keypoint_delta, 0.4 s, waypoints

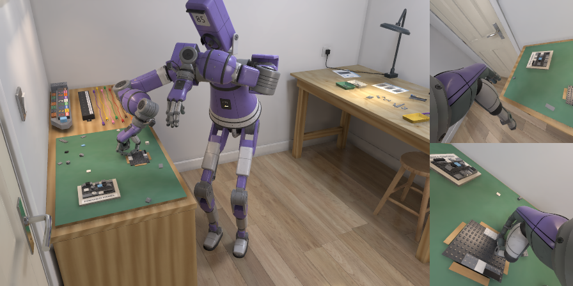R -370 746 1348, 1 100 -1, -94 1 -34, 4, tips 18 33 107, 18 59 108, 6 45 63, -10 43 56. L -142 516 1218, 0 100 0, 32 0 95, 96, tips 15 12 123, 21 -106 124, 4 -106 125, -13 -107 122. Base. Camera 766, 0 46 89, 100 0 0

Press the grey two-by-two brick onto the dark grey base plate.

R501495499502500504493500501t500497501i500504500m500499500r500500500 L500500500 B500500500
